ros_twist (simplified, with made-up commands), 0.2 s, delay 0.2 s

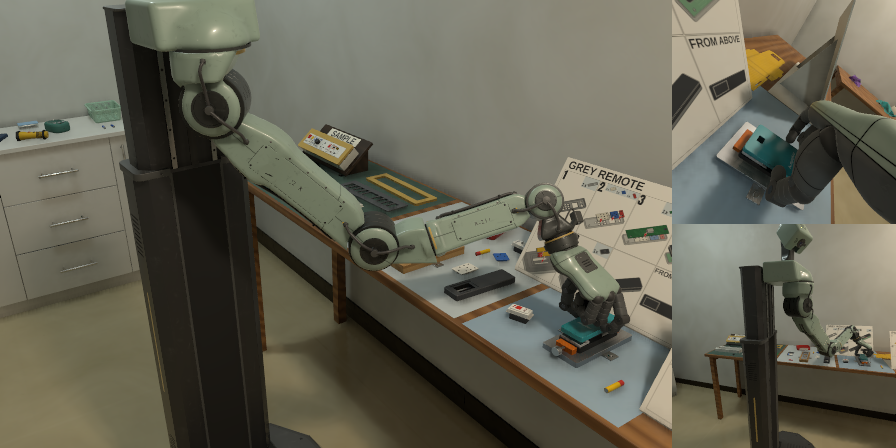R 564 531 46, 0 4 -100, 100 -3 0, 28, tips 23 23 130, 22 87 131, 8 54 76, -13 51 67. Base. Camera 1145 -464 737, -76 51 -40, 57 82 -3

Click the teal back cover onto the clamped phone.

twist: {linear: {x: 0.001, y: -0.003, z: -0.019}, angular: {x: 0.00, y: 0.00, z: 0.00}}
gripper: {position: 0.013}
thumb: {thumb_x: 0.000, thumb_y: 0.000, thumb_z: 0.000}
index: {index_x: 0.000, index_y: 0.000, index_z: 0.000}
middle: {middle_x: 0.000, middle_y: 0.000, middle_z: 0.000}
ring: {ring_x: 0.000, ring_y: 0.000, ring_z: 0.000}
cmd_vel: {linear: {x: 0.000, y: 0.000}, angular: {z: 0.00}}
